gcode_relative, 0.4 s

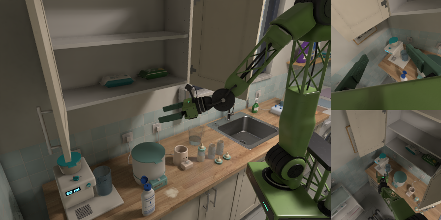R 651 45 646, 94 -12 -32, -14 -99 -6, 104. Camera 648 848 1045, 0 -90 -43, -100 0 0

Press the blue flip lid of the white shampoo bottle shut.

G91 G1 X8.3 Y36.1 Z0.0 A0.0 B0.0 C3.3 S104.0
